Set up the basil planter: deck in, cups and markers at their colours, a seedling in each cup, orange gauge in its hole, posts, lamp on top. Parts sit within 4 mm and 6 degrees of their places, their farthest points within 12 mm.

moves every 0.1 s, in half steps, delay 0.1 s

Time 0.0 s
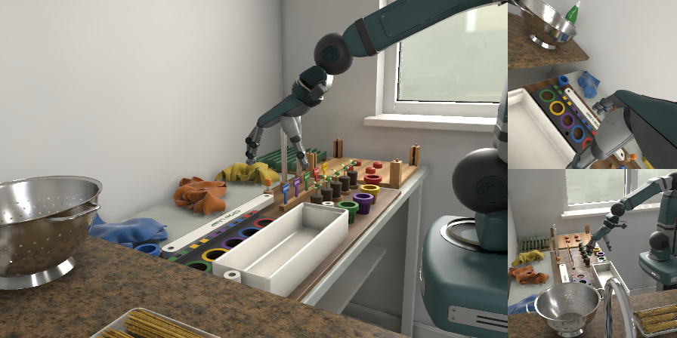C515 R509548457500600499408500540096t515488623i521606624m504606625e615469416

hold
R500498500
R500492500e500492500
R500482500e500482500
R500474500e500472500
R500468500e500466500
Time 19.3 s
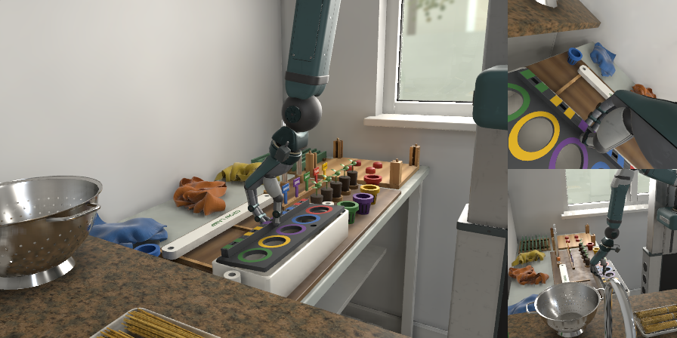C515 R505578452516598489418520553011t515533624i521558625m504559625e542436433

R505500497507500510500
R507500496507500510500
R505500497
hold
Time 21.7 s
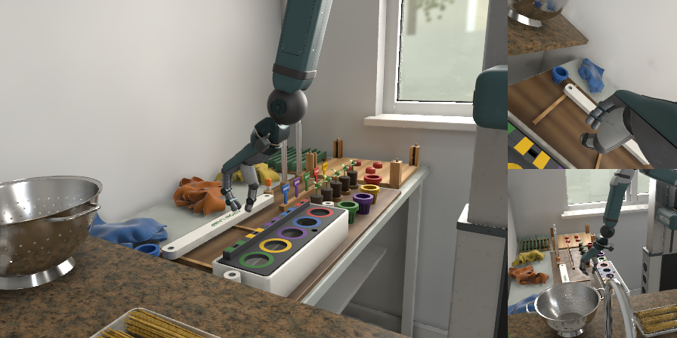C515 R488572458503600495416505554016t515533624i521563625m504564625e541436431

R447512519501502506500t501514495i499492497m500495498
R468508511t500495501i500502501m500501500
R487502504502500504500
Rt499489503
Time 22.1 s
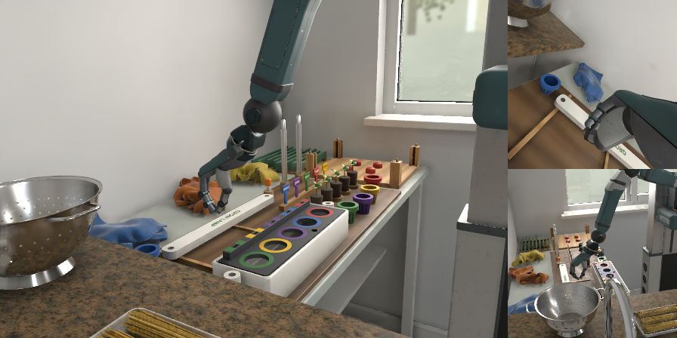C515 R476575463499600496417501555002t516542621i521557623m504560624e538444432

hold
hold
B498500500
B491500500
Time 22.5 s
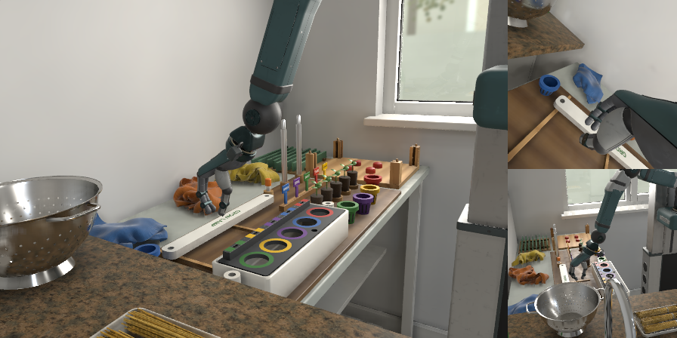C515 R476575463498600496416500555017t515531624i521563625m504563625e538444432

B482500500
B472500500
B463500500
B455500500
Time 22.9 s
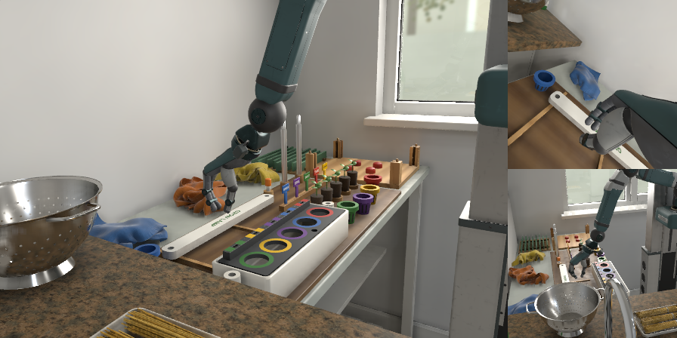C515 R479575468498600497416500555017t515531624i521563625m504563625e542444438

B448500501
B441500501
B436500501
B432500500
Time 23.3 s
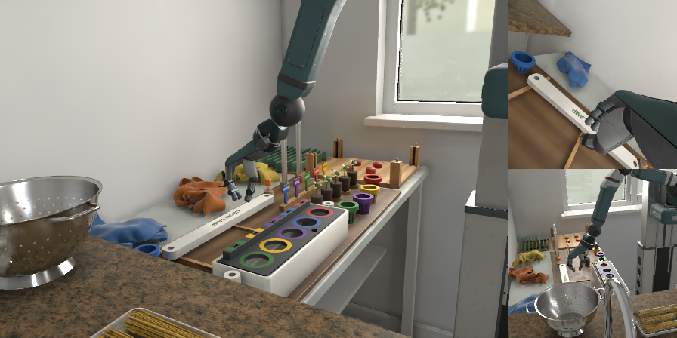C515 R489575483498600496416500555017t515531624i521563625m504563625e553444455

B431500500
B429500500
B430500501
B431500501
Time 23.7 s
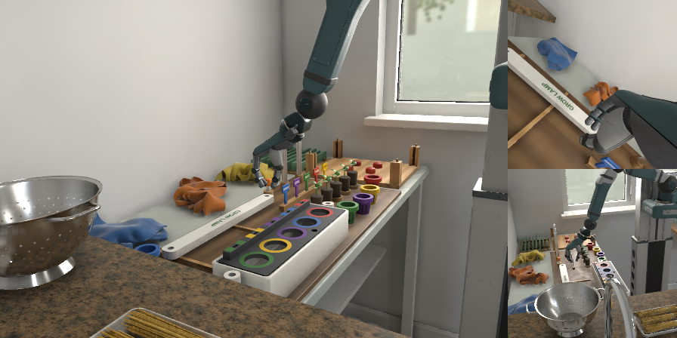C515 R508575510498600496416500555017t515531624i521563625m504563625e570444480

B435500501
B439500500
B445500500
B452500500
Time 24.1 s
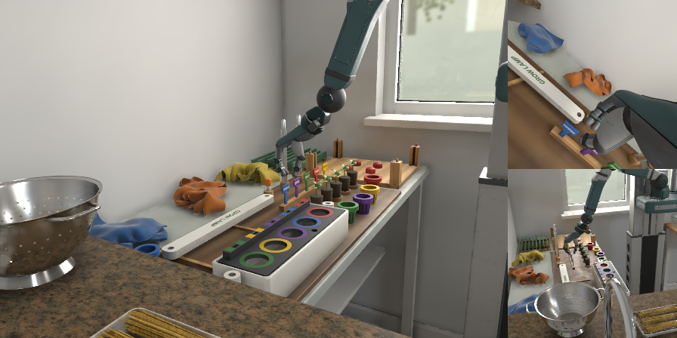C515 R523575533498600496416500554017t515531624i521563625m504563625e585444503

B459500501
B468500501
B477500500
B487500500
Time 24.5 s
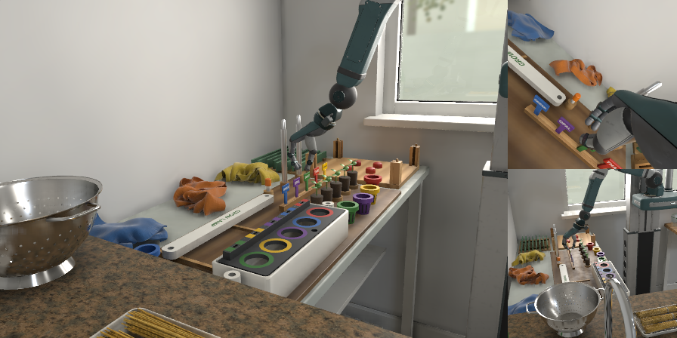C515 R533575548497600496416500554017t515531624i521563625m504563625e595444518

hold
hold
hold
hold
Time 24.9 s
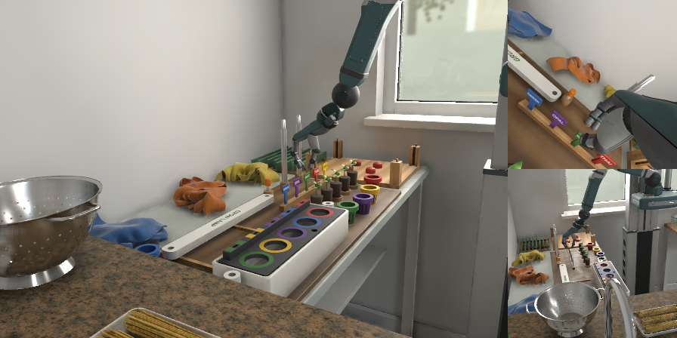C515 R535575551498600496416500554017t515531624i521563625m504563625e597444520

hold
hold
hold
R504510509
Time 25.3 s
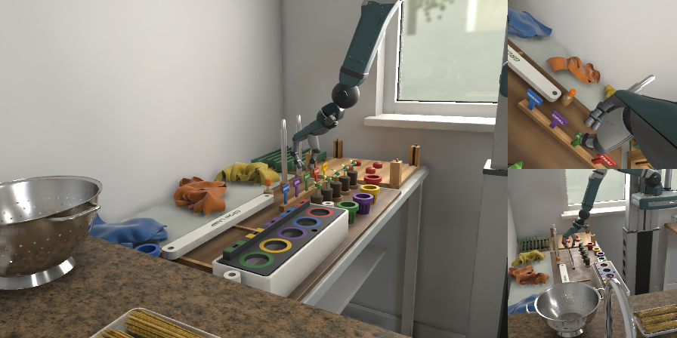C515 R535575551498600496416500554017t515531624i521563625m504563625e597444520

R510518515502502499500
R508526512
R502528504t500505500i500495500m500496500
R500528500
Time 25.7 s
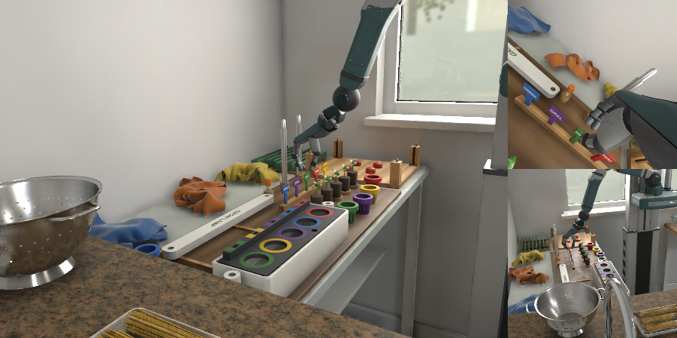C515 R536578553498600497416500555017t515531624i521563625m504563625e597447522

R500526500t500505500i500495500m500496500
R501516502t500504500i500494500m500496500
Rt500504500i500495500m500496500
Rt500504500i500494500m500496500
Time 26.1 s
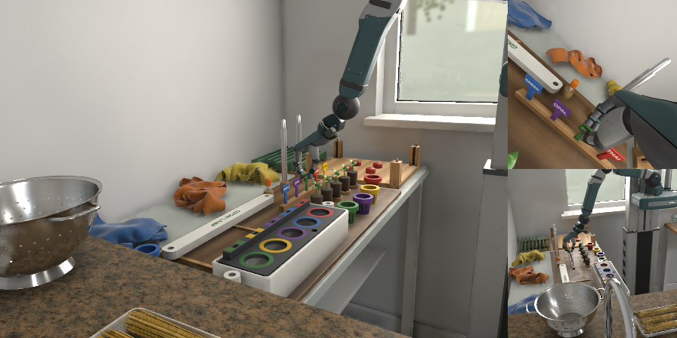C515 R536583553498600497416500555007t515536624i521557626m504558625e595451523

Rt500504500i500495499m500496500
Rt500499500i500499499m500495500
Rt500504498i500496498m500500499
R501496497t501510497i499494498m500500499
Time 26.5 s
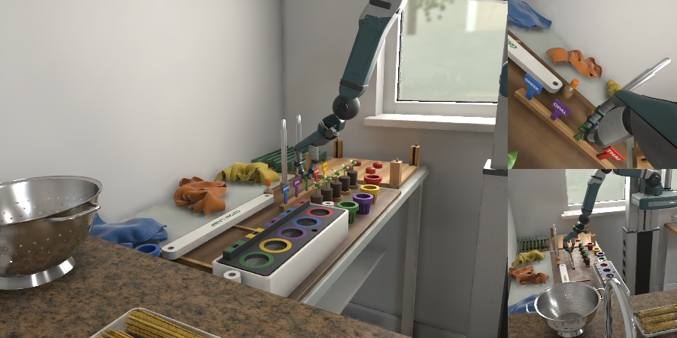C515 R536583553498600497416500555002t515537625i521553626m504554626e595451523

R501480497t501515495i499491497m500499499
R502458499i499491497m500497498
R507434497i499490496m500496498
R515418490
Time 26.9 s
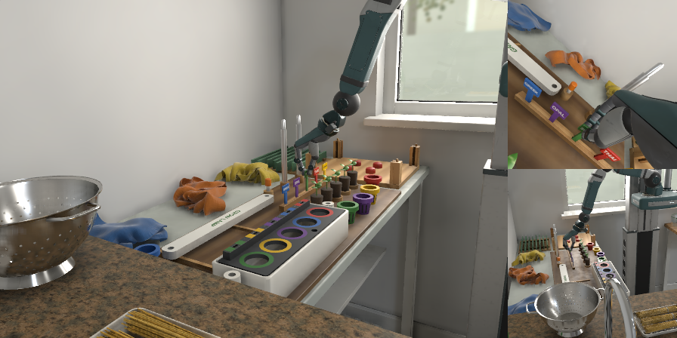C515 R536579553498600497416500555000t515539624i521553626m504555625e597447522

R538422477501500502500
R558434463502500504500
R572446456502500504500
R576454455501500502500
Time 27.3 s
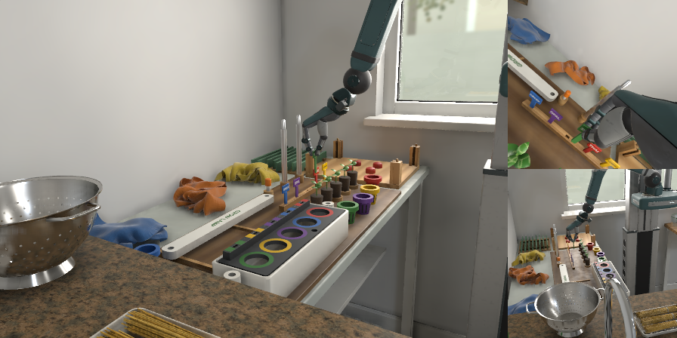C515 R542565550496600498417498555000t515539624i521552626m504555625e603431518

R574462455501500502500
R567472459502500504500
R548494470
R527514483
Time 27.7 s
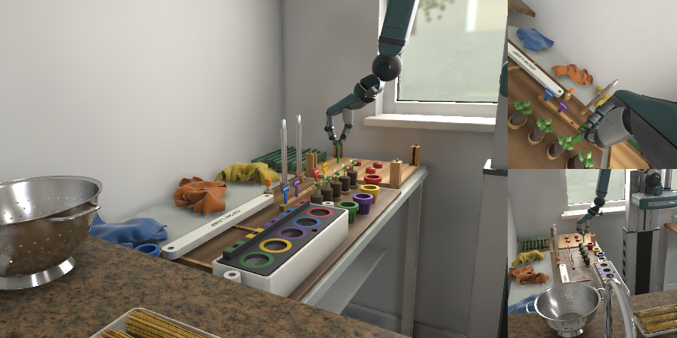C515 R559555539493600500417495555000t515539624i521552626m504555625e611420514

R510516493
hold
hold
hold
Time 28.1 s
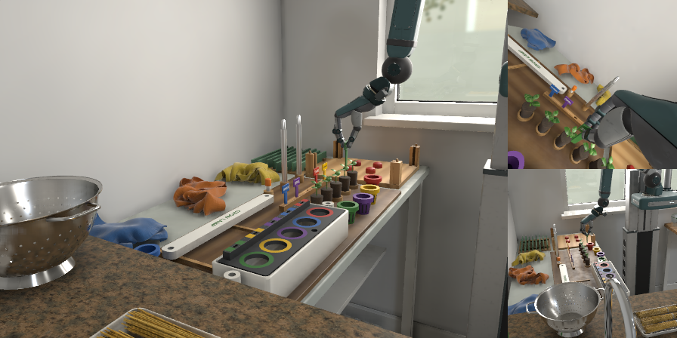C515 R562557537493600500417494555000t515539624i521552626m504555625e610420514

B502500500
B507500500
B515500500
B523500500
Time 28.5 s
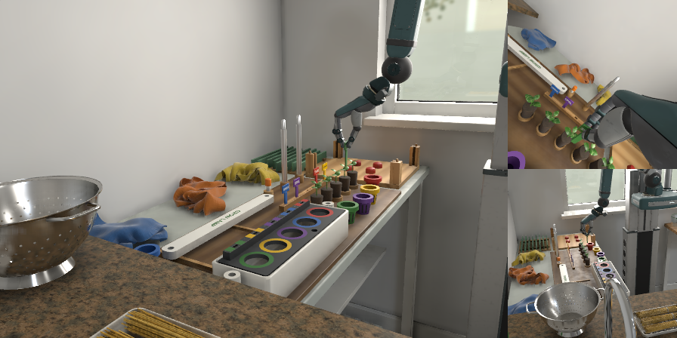C515 R562557537493600499417495555000t515539624i521552626m504555625e610420513

B531500500
Rt503513495m500496498 B538500500
B545500500
B551500500
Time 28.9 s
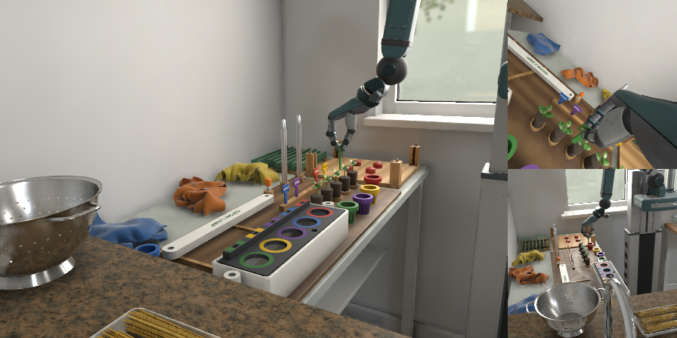C515 R555557526493600499417495555000t515539624i521552626m504555625e603420503

B557500500
B562500500
B566500501
B569500501
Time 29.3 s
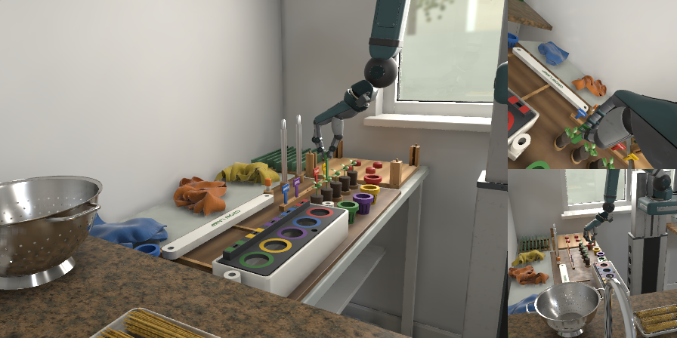C515 R542557506493600499417495555000t515539624i521552626m504555625e590420483

B571500500
B573500500
B573500500
B573500500
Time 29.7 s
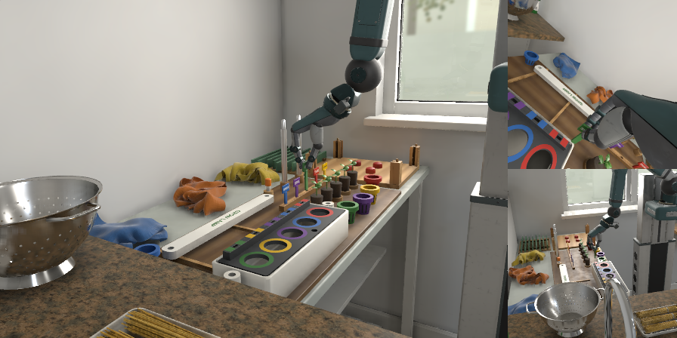C515 R525557481493600499417495555000t515539624i521552626m504555625e573420458

B571500500
B569500501
B566500501
B562500500
